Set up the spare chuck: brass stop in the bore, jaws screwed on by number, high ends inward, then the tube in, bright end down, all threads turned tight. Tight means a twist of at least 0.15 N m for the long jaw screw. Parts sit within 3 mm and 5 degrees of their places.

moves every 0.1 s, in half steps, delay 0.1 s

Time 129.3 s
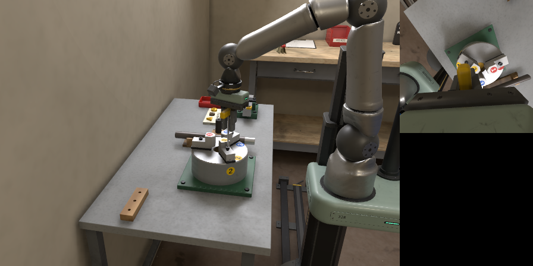C526 R523621497500600500439500580017e603526476

R499502499500566500500
hold
hold
hold
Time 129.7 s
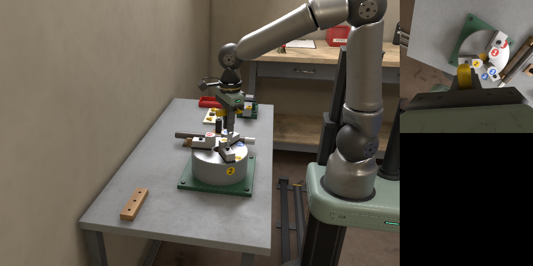C526 R523621496500600500465500594017e603526476

R500484500500490500500
R500470500500472500500
R500476500499436501500
R500492500500404500500
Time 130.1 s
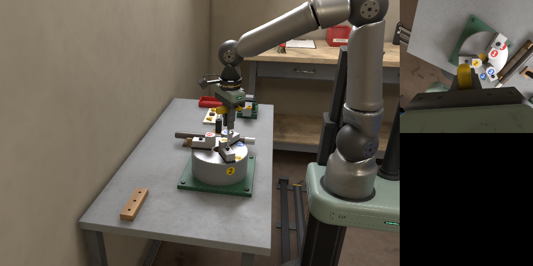C526 R523617496500600500443500582017e605526476

R500498500500390500500
R500498500500386500500
R500500500500388500500
R500500500500388500500
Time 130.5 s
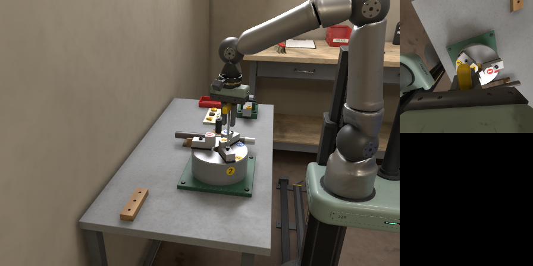C526 R523616496500600500402500521017e605526476

R500500500500386500500
R500500500500386500500
R500500500500386500500
R500500500500386500500
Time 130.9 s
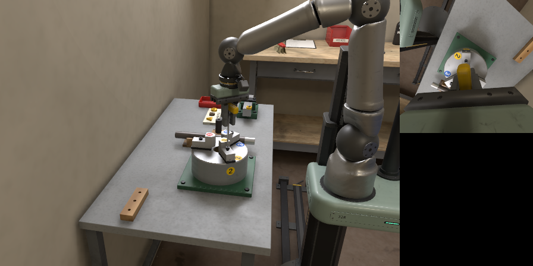C526 R523616496500600499428500430017e605526476

R501500501501388499500
R500500500501386499500
R500498500500386500500
R500498500500386500500
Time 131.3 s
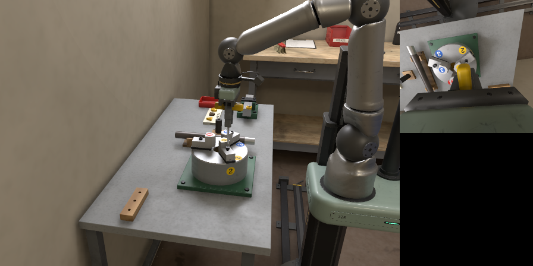C526 R523617496501600500496500400017e605526476

R500500500500386500500
R500500500500388500500
R500500500500386500500
R500500500500386500500
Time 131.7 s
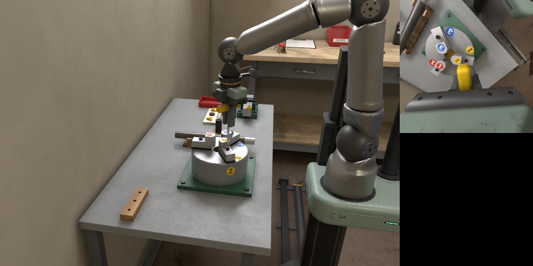C526 R523616496500600500581500441017e605526476

R500500500500386500500
R500500500500386500500
R499500501500386500500
R499500501500388500500
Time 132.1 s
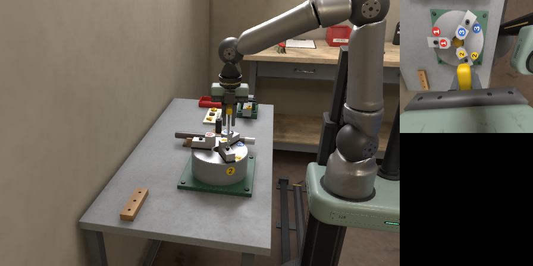C526 R523617496500600500597500525017e605526476

R500498500500388500500
R500498500500394500500
R500500500500434500500
hold
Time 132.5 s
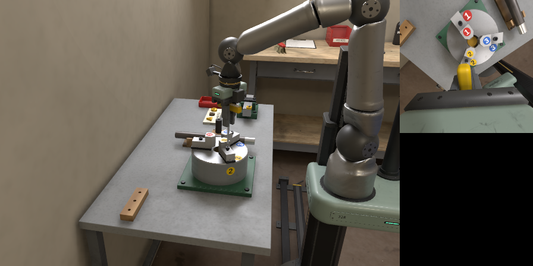C526 R523616497500600501558500582017e605526476

R500500500500496500500
hold
hold
R501508501
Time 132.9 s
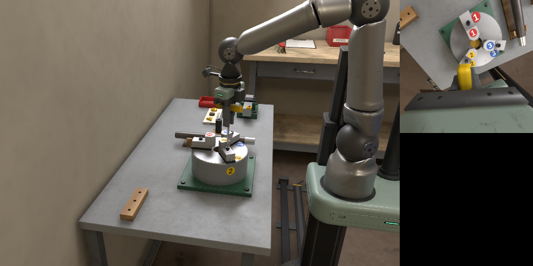C526 R523616497500600501556500583017e605526476

R501516501
R500518500
R500518500500508500500
R500512500500550500500
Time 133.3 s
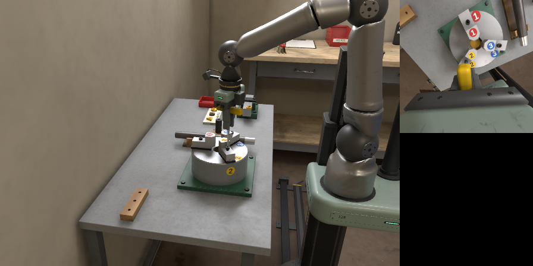C526 R523620497500600500558500581017e603526476

R500504500500594500500
R500500500500612500500
R500500500500614500500
R500500500500614500500
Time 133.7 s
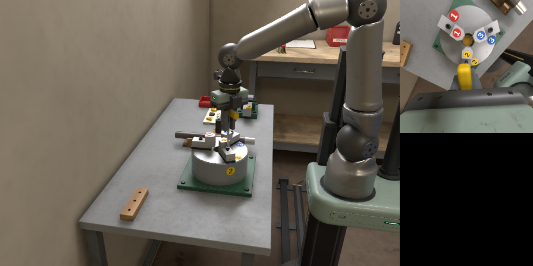C526 R523621497500600500596500527017e603526476

R500500500500616500500
R500500500500616500500
R500500500500614500500
R500500500500614500500
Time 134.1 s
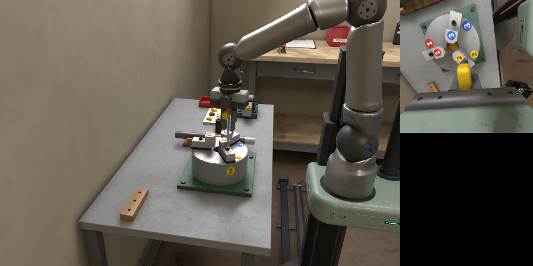C526 R523621497500600500582500443017e603526475

R500500500500616500500
R500500500500616500500
R500500500500616500500
R500500500500616500500
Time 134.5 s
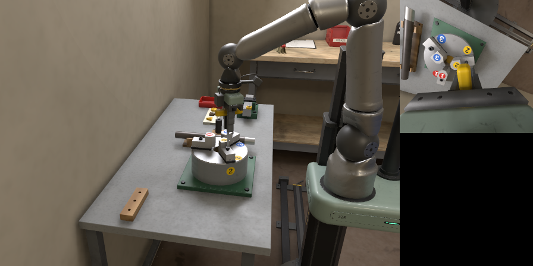C526 R523621497500600500507500400017e603526475

R500500500500616500500
R500500500500616500500
R500500500500616500500
R500500500500616500500
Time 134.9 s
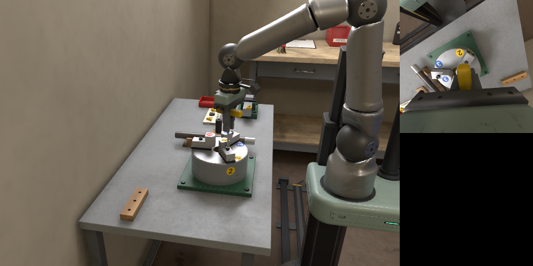C526 R523621497500600500427500432017e603526475

R500500500500616500500
R500500500500616500500
R500500500500614500500
R500500500500614500500
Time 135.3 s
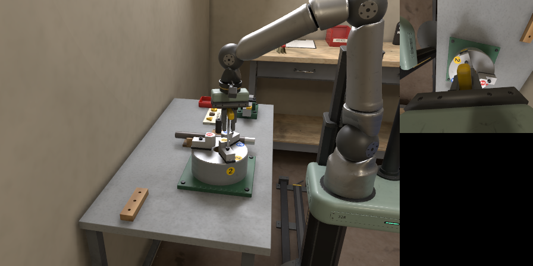C526 R523621496500600500401500514017e603526475

R500500500501616499500
R500500500501616499500
R500500500500608500500
R501500501500566500500
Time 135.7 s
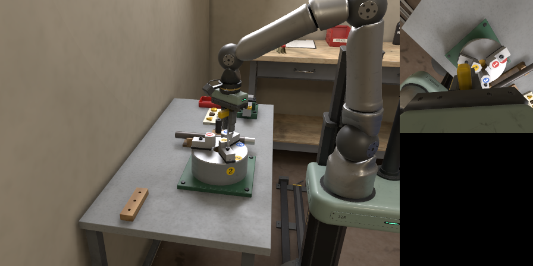C526 R523621496500600500456500590017e603526474

R500500500500522500500
R500500500500504500500
hold
R500496500500498500500
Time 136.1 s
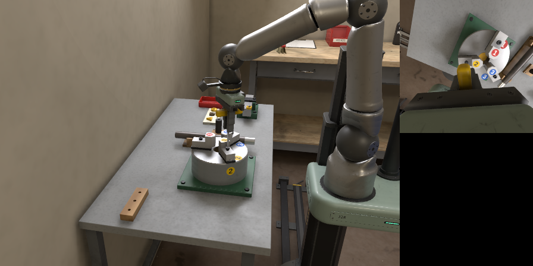C526 R523621497500600500465500594017e603526474

R500482500500490500500
R500470500500474500500
R500478500500438500500
R500492500500404500500
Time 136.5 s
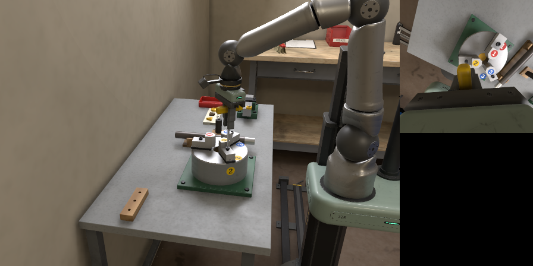C526 R523617497500600500443500582017e605526475

R500498500500390500500
R500500500500388500500
R500500500500386500500
R500500500500386500500
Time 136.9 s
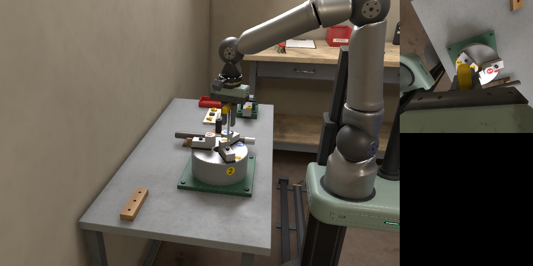C526 R523616497500600500402500521017e605526476

R500500500500388500500
R500500500500386500500
R501500499500386500500
R501500499501386499500
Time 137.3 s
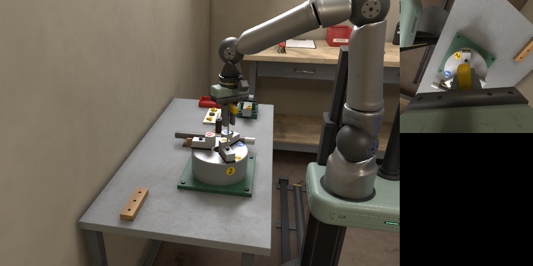C526 R523617497500600500421499439017e605526476

R500498500501386499500
R499498501500386500500
R500500503500386500500
R500500500500388500500
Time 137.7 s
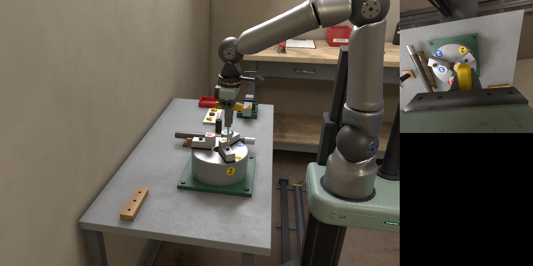C526 R523616497500600500507500400017e605526476

R500500500500388500500
R500500500500386500500
R500500500500386500500
R500500500500386500500
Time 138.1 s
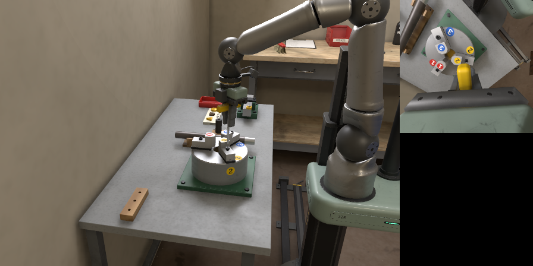C526 R523616497500600500581500441017e605526476

R500500500500386500500
R500500500500386500500
R500498500500386500500
R500498500500386500500
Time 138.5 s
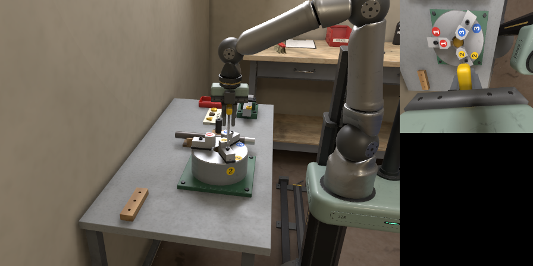C526 R523616497500600500597500524017e605526476

R500500500500386500500
R500500500500394500500
R500500500500434500500
hold
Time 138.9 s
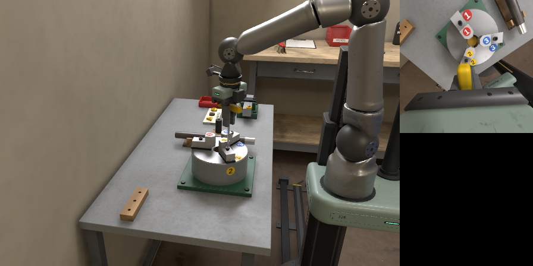C526 R523616497500600500559499580017e605526476

hold
R500500500500500500500
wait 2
R499508501
R499516501
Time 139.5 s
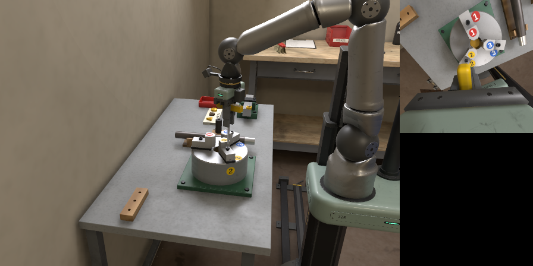C526 R523617497500600500556500583017e604526476

R500520500
R500518500500508500500
R500510500500548500500
R500504500500592500500
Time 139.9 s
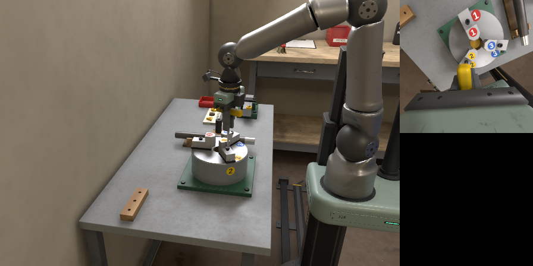C526 R523621497501600500569500573017e602526475

R500500500501612501500
R500500500501616501500
R500500500500616500500
R500500500500616500500
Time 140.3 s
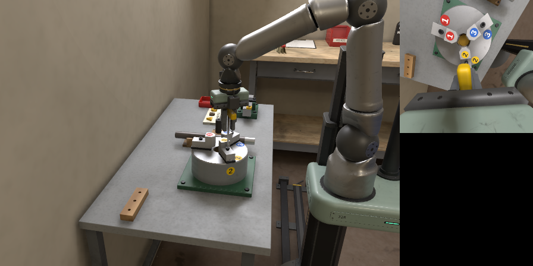C526 R523621497500600500600500505017e603526475

R500500500500616500500
R500500500500614500500
R500500500500614500500
R500500500500616500500
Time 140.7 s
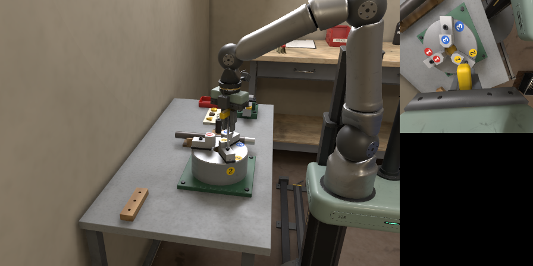C526 R523621497501600500559500419017e602526474

R500500500500616500500
R500500500500616500500
R500500500500616500500
R500500500500616500500
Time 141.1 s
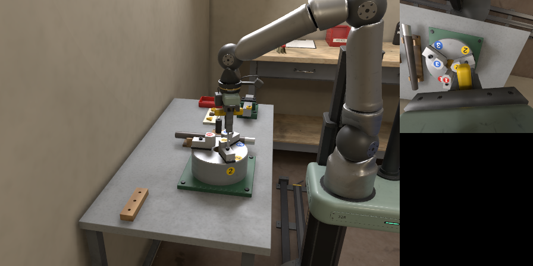C526 R523621497500600499474500403017e602526474

R500500500500616500500
R500500500501616501500
R500500500501616501500
R499500501500616500500
